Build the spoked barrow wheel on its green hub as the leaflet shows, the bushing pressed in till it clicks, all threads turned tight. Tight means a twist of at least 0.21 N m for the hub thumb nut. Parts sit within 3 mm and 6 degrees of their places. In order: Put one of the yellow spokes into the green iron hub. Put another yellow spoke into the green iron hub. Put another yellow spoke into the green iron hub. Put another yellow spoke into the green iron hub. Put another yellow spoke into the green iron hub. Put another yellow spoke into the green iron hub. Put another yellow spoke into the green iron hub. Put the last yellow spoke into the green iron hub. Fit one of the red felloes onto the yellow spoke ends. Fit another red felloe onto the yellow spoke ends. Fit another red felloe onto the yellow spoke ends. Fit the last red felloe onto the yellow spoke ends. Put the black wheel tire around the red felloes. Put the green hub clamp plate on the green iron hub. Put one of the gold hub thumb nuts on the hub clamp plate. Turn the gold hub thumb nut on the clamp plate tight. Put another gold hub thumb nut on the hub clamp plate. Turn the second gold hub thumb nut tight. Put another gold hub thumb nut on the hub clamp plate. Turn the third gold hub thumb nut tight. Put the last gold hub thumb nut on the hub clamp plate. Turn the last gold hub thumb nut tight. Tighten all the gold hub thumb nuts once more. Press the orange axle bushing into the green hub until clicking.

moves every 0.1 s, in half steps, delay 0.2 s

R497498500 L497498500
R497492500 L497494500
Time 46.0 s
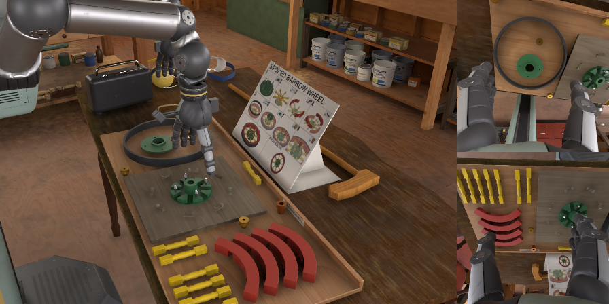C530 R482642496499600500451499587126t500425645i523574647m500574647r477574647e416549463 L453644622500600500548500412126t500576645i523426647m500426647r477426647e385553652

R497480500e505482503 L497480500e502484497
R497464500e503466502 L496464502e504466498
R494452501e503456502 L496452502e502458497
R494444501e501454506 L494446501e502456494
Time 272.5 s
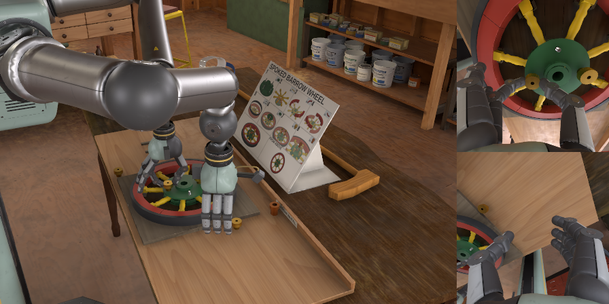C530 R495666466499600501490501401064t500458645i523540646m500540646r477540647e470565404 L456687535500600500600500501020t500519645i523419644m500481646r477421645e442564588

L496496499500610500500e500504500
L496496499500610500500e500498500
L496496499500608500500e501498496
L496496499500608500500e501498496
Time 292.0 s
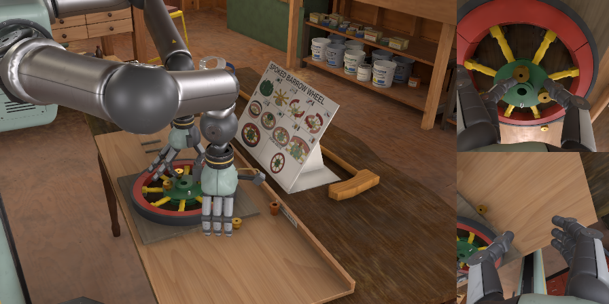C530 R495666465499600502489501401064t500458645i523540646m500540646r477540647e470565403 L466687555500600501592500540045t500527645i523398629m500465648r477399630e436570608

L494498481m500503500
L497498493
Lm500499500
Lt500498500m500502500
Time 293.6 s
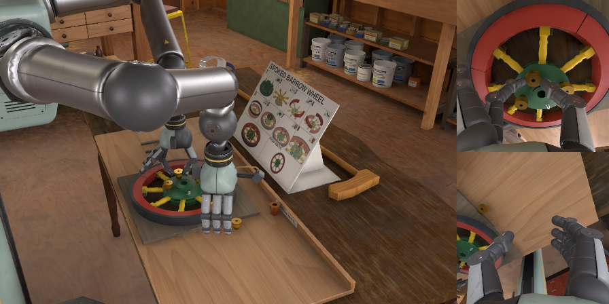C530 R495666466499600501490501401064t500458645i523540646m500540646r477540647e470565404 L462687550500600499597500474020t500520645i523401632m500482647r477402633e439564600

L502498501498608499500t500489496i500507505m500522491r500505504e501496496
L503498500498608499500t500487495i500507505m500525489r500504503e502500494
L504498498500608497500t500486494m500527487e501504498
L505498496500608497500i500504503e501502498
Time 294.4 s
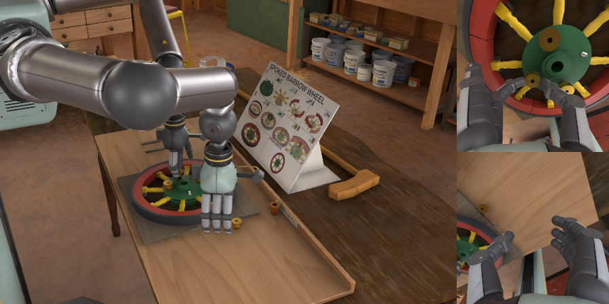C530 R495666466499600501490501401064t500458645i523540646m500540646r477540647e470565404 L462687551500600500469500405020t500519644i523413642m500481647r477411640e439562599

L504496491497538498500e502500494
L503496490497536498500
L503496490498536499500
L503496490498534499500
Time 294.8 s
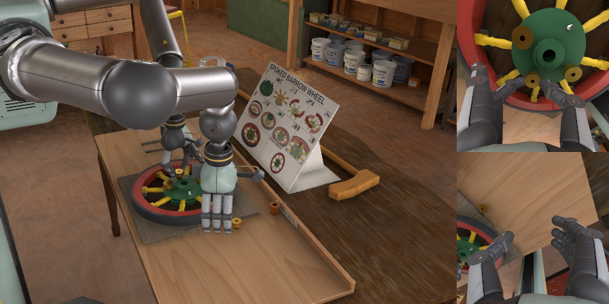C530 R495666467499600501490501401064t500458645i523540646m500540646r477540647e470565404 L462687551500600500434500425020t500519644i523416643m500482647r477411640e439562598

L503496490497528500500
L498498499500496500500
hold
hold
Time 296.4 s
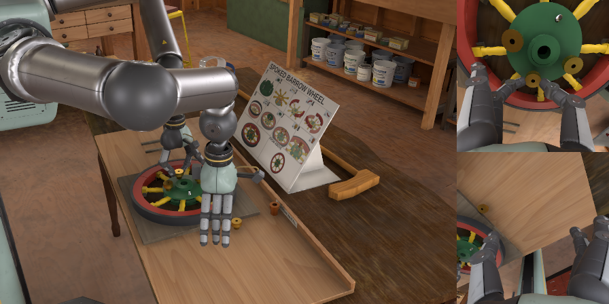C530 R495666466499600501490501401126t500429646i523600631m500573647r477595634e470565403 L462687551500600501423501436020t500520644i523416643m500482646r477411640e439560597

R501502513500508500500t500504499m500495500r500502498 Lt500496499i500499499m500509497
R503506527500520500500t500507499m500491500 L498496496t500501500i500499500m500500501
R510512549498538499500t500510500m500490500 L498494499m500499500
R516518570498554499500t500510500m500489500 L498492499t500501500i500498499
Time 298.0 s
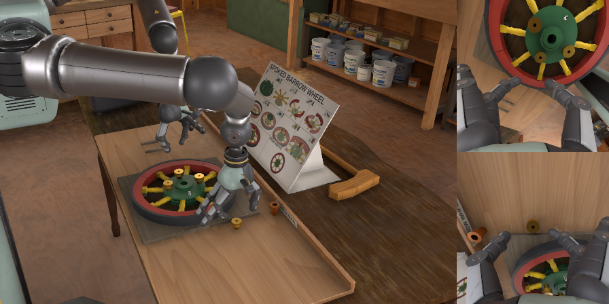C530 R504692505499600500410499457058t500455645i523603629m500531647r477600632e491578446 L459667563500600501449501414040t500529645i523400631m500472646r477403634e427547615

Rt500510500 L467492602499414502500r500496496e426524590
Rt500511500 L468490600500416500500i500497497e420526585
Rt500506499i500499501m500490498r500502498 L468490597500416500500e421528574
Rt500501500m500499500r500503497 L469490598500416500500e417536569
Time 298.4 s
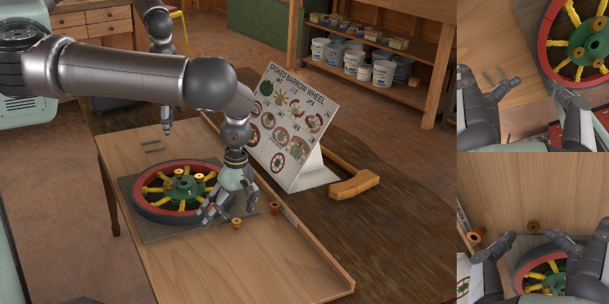C530 R504692505499600500410500457045t500464645i523603629m500527647r477600632e491578445 L452665585500600499512499401040t500529645i523400632m500472646r477398629e410550634

Rt500502500 L471496592499422502500
Rt500503500 L474502582502432501500i500497497
R498498499r500504496 L480506559502450501500
Ri500500499 L487510535500468500500
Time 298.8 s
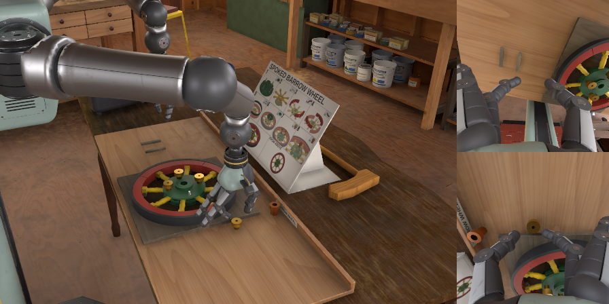C530 R504692505500600500410500457038t500469645i523602630m500525647r477599632e491578445 L446664606500600499567499426040t500529645i523400632m500472646r477397629e392556647

L494508515500484500500i500497498
Ri500501499 L498504503
Ri500504496 Li500497497
Ri500504496
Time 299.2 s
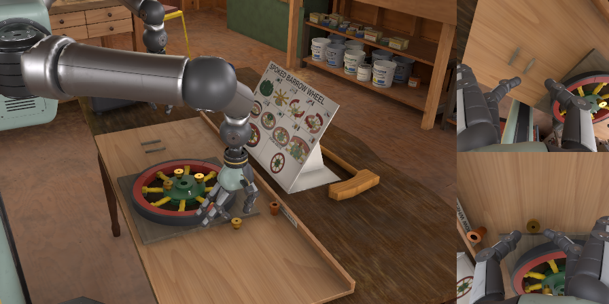C530 R504692505500600500410500457037t500471645i523599632m500526647r477600632e491578445 L443666613500600499581499441040t500529645i523400631m500472646r477397629e388558649

hold
Ri500504497
hold
Ri500503497
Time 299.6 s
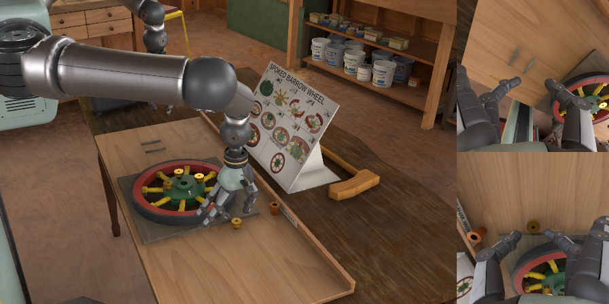C530 R504692505500600500410500457037t500471645i523600632m500526647r477600632e491578445 L443666613500600499581499441040t500529645i523397629m500472646r477397629e389558649

Ri500501499 L500498497
hold
L498498496
hold
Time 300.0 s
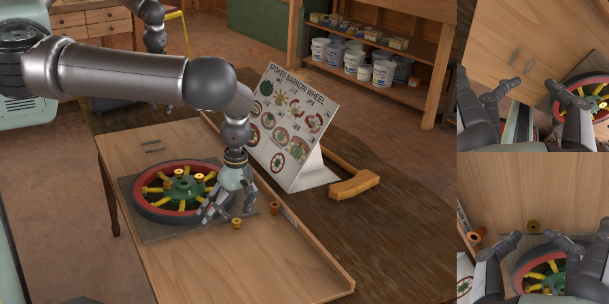C530 R504692505500600500410500457037t500471645i523603629m500526647r477600632e491578445 L444666613500600499581499441040t500529645i523397629m500472646r477397629e389558649

hold
hold
R498512496
R499526494500502497500
R498532496
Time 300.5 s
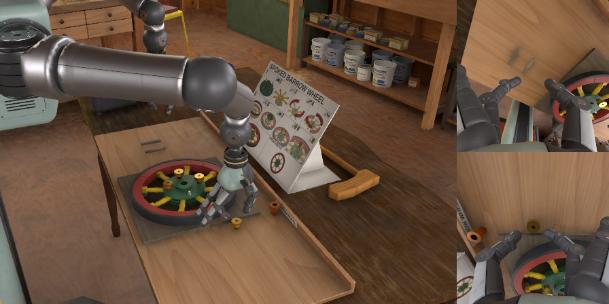C530 R504692505500600500410500457037t500471645i523603629m500526647r477600632e491578445 L443666612500600499581499441040t500529645i523397629m500472646r477397629e389558649

R498526499
R498514499
hold
L498498499
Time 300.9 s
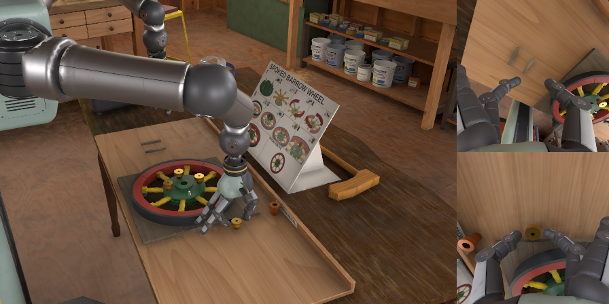C530 R504698504501600499409500458037t500471645i523603629m500526647r477600632e491582446 L444666612500600499581499441040t500529645i523397629m500472646r477397629e389558649

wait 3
Rt500504500m500496500r500503497
Rt500505500m500495500
Rt500505500m500495500
Rt500505500m500494500
Rt500505500m500495500
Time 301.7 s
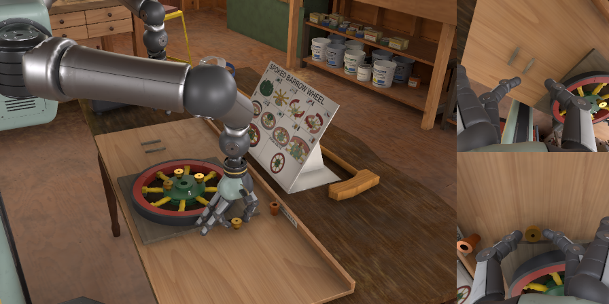C530 R504698504501600500409500458031t500474645i523603629m500523647r477599632e491582446 L444666612500600499581499441040t500529645i523397629m500472646r477397629e389558649

Rt500505500m500494500
Rt500502500m500497499
Rt500505498i500497503m500491496r500502498
Rt500509497i500494505m500485494r500499501
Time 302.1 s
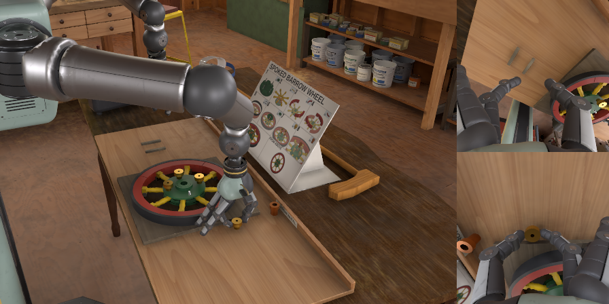C530 R504698504501600500409500458024t500478645i523603629m500519647r477599632e491582446 L444666612500600499581499441040t500529645i523397629m500472646r477397629e389558649

Rt500511496i500494505m500483493r500495504
R498490499t500511496i500494505r500494504
R498472499t500511496i500494505m500484494r500494504
R493446503i500494505r500494504e500464493
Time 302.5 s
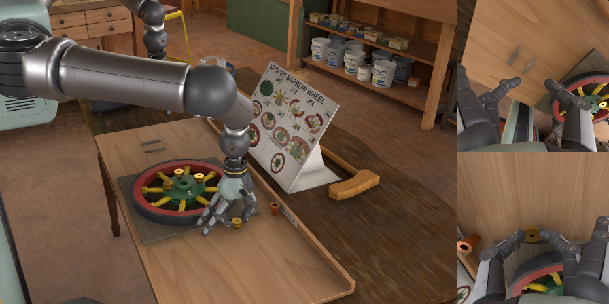C530 R504698504501600500409500458021t500479645i523598633m500518646r477596635e491582446 L444666612500600499581499441040t500529645i523397629m500472646r477397629e389558649

R485418507i500493505r500493504
R469410520
R446424538500502500500r500494504
R424448559500504500500i500497502r500494503
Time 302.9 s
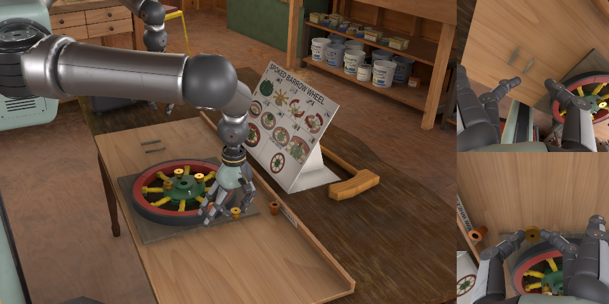C530 R502685506501600500409501458021t500479645i523591639m500518646r477588640e491573444 L444666612500600499581499441040t500529645i523397629m500472646r477397629e389558649

R405476575
R400502579500504500500e510508590
R407518572r500497501
R430526553
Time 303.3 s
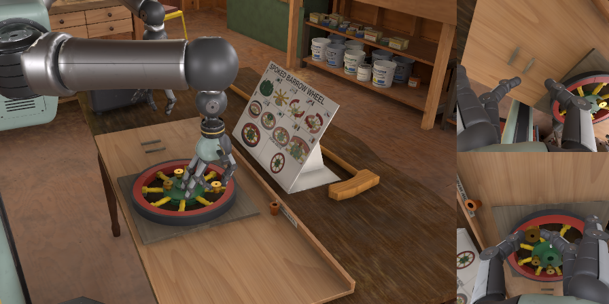C530 R485676519501600500408501460021t500479645i523588641m500518646r477581644e492571458 L444666612500600499581499441040t500529645i523397629m500472646r477397629e389558649

R452530532
R476526517502502501500
R490516503
R498508499
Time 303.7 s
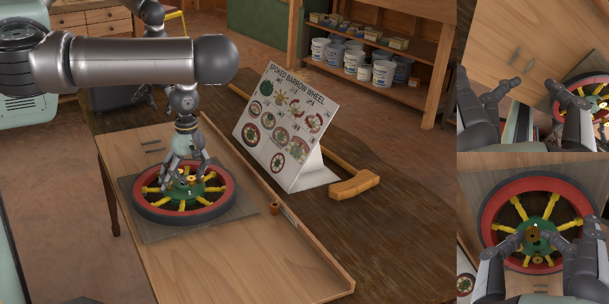C530 R471682530501600499408500461021t500479645i523587641m500518646r477579645e492577469 L443666613500600499581499441040t500529645i523397629m500472646r477397629e389558649

R500504497
R498502499
R498500499
hold
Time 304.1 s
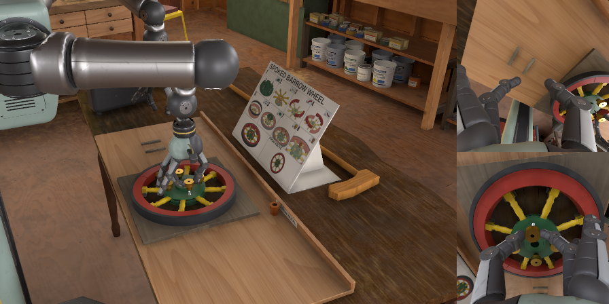C530 R471684530500600500408500462021t500479645i523587641m500518646r477579645e492578470 L444666612500600499581499441040t500529645i523397629m500472646r477397629e389558649

hold
R498502496
R496506495
R498506496
R500504497
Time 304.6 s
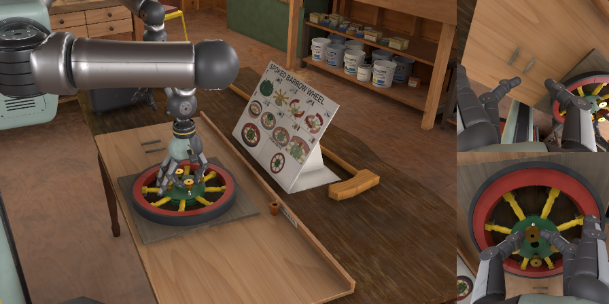C530 R470685530500600500408500462021t500479645i523587641m500518646r477579645e492578470 L444666613500600499581499441040t500529645i523397629m500472646r477397629e389558649

hold
R498500499
R496500499
R495500497
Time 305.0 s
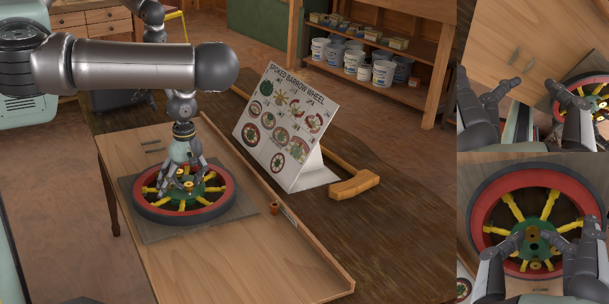C530 R471686530500600500408500462021t500479645i523587641m500518646r477579645e492579469 L444666613500600499581499441040t500529645i523397629m500472646r477397629e389558649

hold
R501500496
R502500497
R500500500
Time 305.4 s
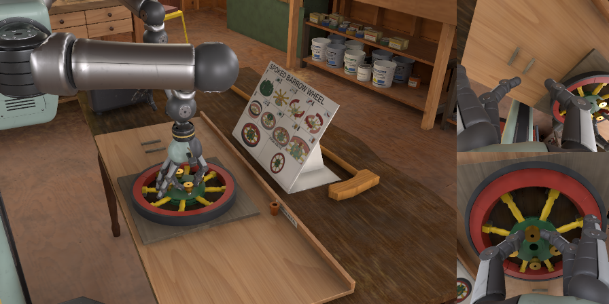C530 R470686530500600500408500462021t500479645i523587641m500518646r477579645e492579469 L444666613500600499581499441040t500529645i523397629m500472646r477397629e389558649

R499500502
R497502500
R497504498
R498506496
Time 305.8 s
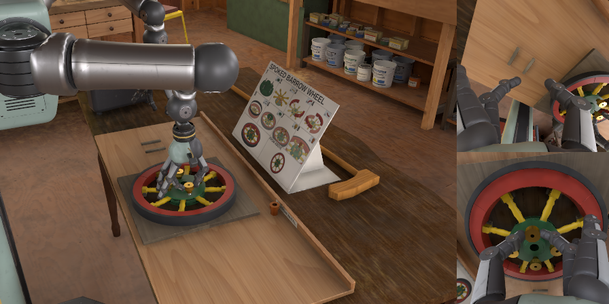C530 R471687530500600500408500462021t500479645i523587641m500518646r477579645e492580470 L444666613500600499581499441040t500529645i523397629m500472646r477397629e389558649

R500504497
hold
R497500498
hold
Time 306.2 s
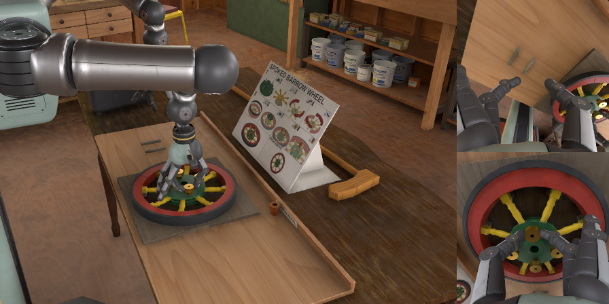C530 R470688530500600500408500462022t500478645i523587641m500518646r477579645e492580470 L444666613500600499581499441040t500529645i523397629m500472646r477397629e389558649

hold
Rt500507498m500490497
Rt500502499m500498499
Rt500499500m500501500
R498500499
Rm500501500
Rt500499500m500501500
Rt500496500m500504500
Rt500494500i500506496m500507500r500510495
Ri500511492m500506500r500514492
Rt500498500i500511492r500514492
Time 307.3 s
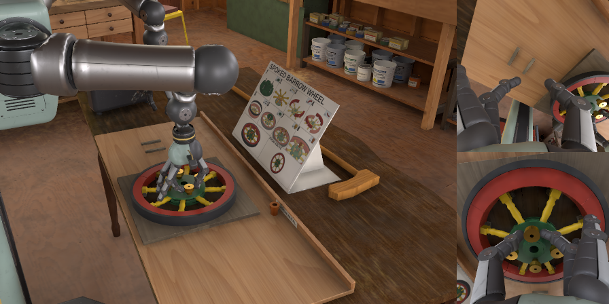C530 R470688530500600500408500462028t500475645i523587641m500521646r477579645e492580470 L444666613500600499581499441040t500529645i523397629m500472646r477397629e389558649

R498498503i500508493r500513491
R493496517i500507494r500511492
R483494524i500504497r500509493
R464496513
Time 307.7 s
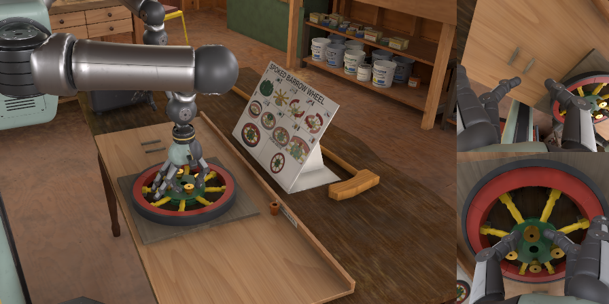C530 R470688531500600500408500462036t500472645i523597634m500526646r477595635e492581471 L444666612500600499581499441040t500529645i523397629m500472646r477397629e389558649

R460498487i500504496
R492498443e505494455
R533500425e508484423
R571502448t500506499
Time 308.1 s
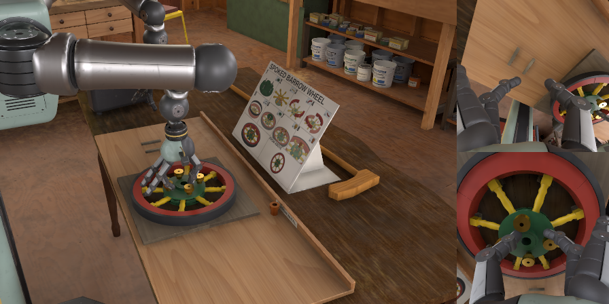C530 R464687532500600500408500462038t500470645i523601631m500526646r477602630e492581471 L443666613500600499581499441040t500529645i523397629m500472646r477397629e389558649

R572500512t500510498
R530498568t500504499
R472498578
R425496547
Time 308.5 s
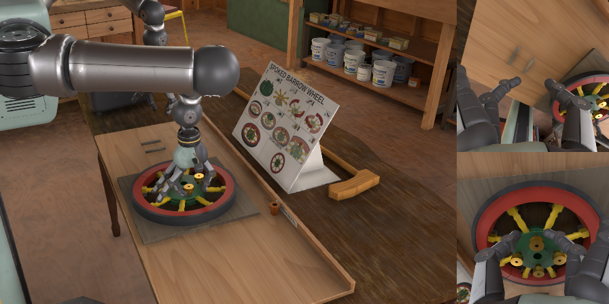C530 R477688528500600500408500462037t500472645i523602629m500526647r477602630e492579469 L444665612500600499581499441040t500529645i523397629m500472646r477397629e389558649

R424500483m500489499e499506504
R469500429m500496499
R526498418m500499500
R571502448
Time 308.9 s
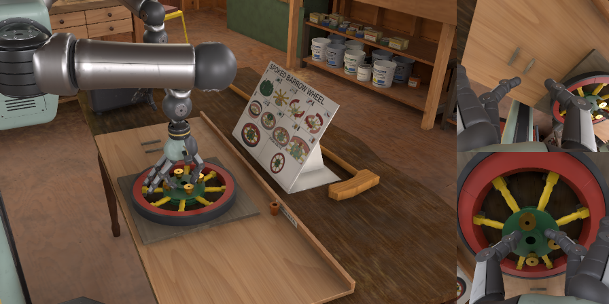C530 R464687532500600500408500461037t500471645i523602629m500526647r477602630e492580471 L443666613500600499581499441040t500529645i523397629m500472646r477397629e389558649

R572500512t500509499
R527498568t500504500
R470498580t500501500e493504583
R424496549
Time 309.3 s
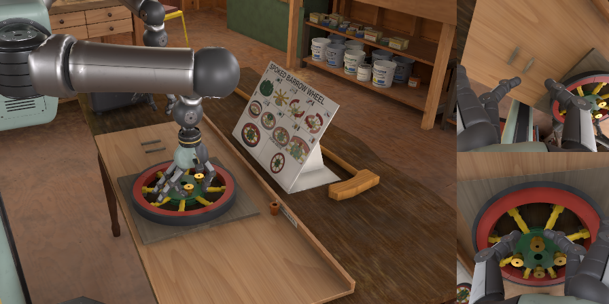C530 R477688528500600500408500462036t500472645i523602629m500526647r477602630e492580469 L444665612500600499581499441040t500529645i523397629m500472646r477397629e389558649

R423498484m500489498
R468500428m500496499
R527500416m500499500
R573502446t500504499
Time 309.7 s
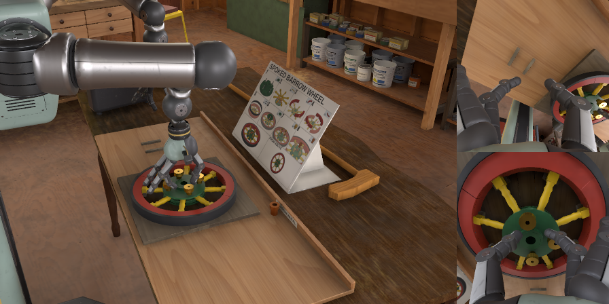C530 R464688532500600500408500461037t500472645i523602629m500526646r477602630e492581471 L443666613500600499581499441040t500529645i523397629m500472646r477397629e389558649

R571498514t500509498
R529496570t500504499e496496564
R470498580
R426498546
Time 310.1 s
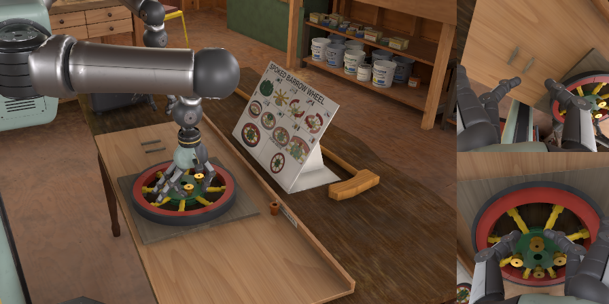C530 R477688528500600500408500462037t500472645i523602629m500526647r477602630e492579469 L444665611500600499581499441040t500529645i523397629m500472646r477397629e389558649

R424500483m500489498
R470500428m500496499
R526498418m500499500
R571502448
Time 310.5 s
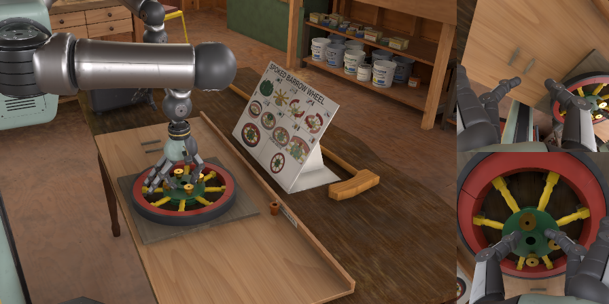C530 R464688532500600500408500461037t500472645i523602629m500526646r477602630e492581471 L443666613500600499581499441040t500529645i523397629m500472646r477397629e389558649

R571500514t500509499e500490507
R527498568t500504500e496498564
R472498581t500501500e493504583
R425496547e493512551
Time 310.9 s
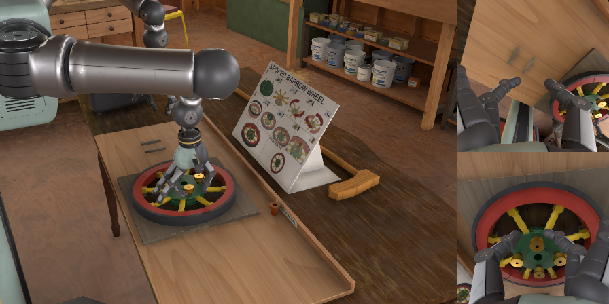C530 R477688528500600500408500462037t500472645i523602629m500526647r477602630e492580469 L444665612500600499581499441040t500529645i523397629m500472646r477397629e389558649

R424498483m500489498e500510500
R466500427m500497499
R525500417m500499500
R571502448
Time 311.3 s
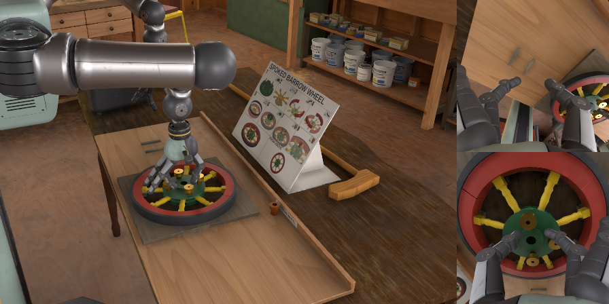C530 R464688532500600500408500461037t500472645i523602629m500526646r477602630e492581471 L443666613500600499581499441040t500529645i523397629m500472646r477397629e389558649

R572498512t500510498
R530498568t500504499
R470498580t500502500
R425496547e494508550
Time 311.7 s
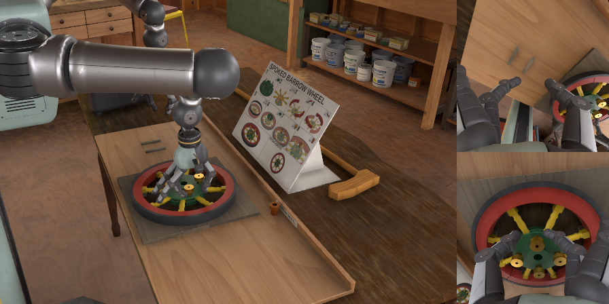C530 R477688528500600500408500462037t500472645i523602629m500526647r477602630e492580469 L444665612500600499581499441040t500529645i523397629m500472646r477397629e389558649

R424500483m500489498e499506504
R469500429m500497499e507498446
R526498418e508488420
R571502448
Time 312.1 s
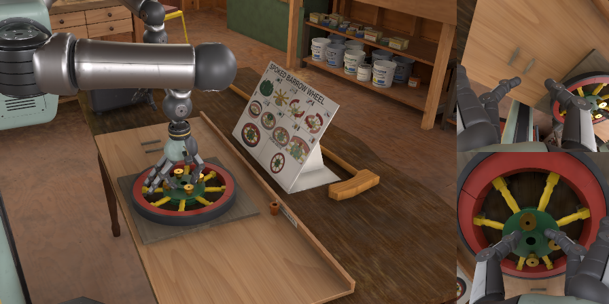C530 R464688532500600500408500461037t500471645i523602629m500526647r477602630e492581471 L443666613500600499581499441040t500529645i523397629m500472646r477397629e389558649

R571500514t500509498
R527498568t500504499
R470498580t500501500
R425496547m500497500
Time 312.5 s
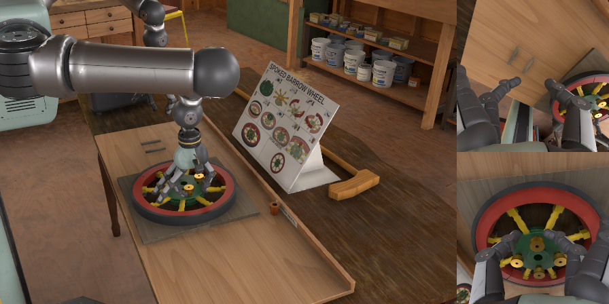C530 R477688528500600500408500462037t500472645i523602629m500526646r477602630e492580469 L444665612500600499581499441040t500529645i523397629m500472646r477397629e389558649

R424500483m500489499
R470500428m500496500e505498447
R518498419m500499500
R537502462
